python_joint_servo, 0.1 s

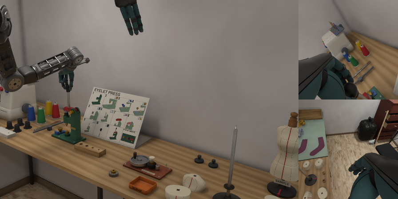R joints 122 11 -99 78 -85 97 -34, 578 12 726, 25 40 -88, 28 -90 -33, 96, tips 15 -12 123, 21 106 124, 4 106 125, -13 107 122. L joints -7 26 44 95 -13 -106 82, 235 719 317, 1 -1 -100, 65 -76 1, 29, tips 15 -23 125, 24 -67 126, 6 -67 125, -10 -40 66. Torso joints 615. Base. Camera 543 -1082 784, 8 96 -28, 100 -8 3
right.servo_j([2.121, 0.197, -1.720, 1.364, -1.482, 1.695, -0.592])
right.gripper.move(0.096)
right.move_thumb(0.015, -0.012, 0.123)
right.move_index(0.021, 0.106, 0.124)
right.move_middle(0.004, 0.106, 0.125)
right.move_ring(-0.013, 0.107, 0.122)
left.servo_j([-0.127, 0.459, 0.771, 1.661, -0.228, -1.844, 1.435])
left.gripper.move(0.029)
left.move_thumb(0.015, -0.023, 0.125)
left.move_index(0.024, -0.067, 0.126)
left.move_middle(0.006, -0.067, 0.125)
left.move_ring(-0.010, -0.040, 0.066)
torso.move(0.615)
base.move(0.000, 0.000, 0.000)

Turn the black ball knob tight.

right.servo_j([2.121, 0.197, -1.720, 1.366, -1.482, 1.695, -0.591])
left.servo_j([-0.185, 0.451, 0.781, 1.709, -0.181, -1.777, 1.352])
left.gripper.move(0.025)
left.move_thumb(0.015, -0.026, 0.124)
left.move_index(0.024, -0.065, 0.125)
left.move_middle(0.006, -0.065, 0.125)
left.move_ring(-0.010, -0.041, 0.065)
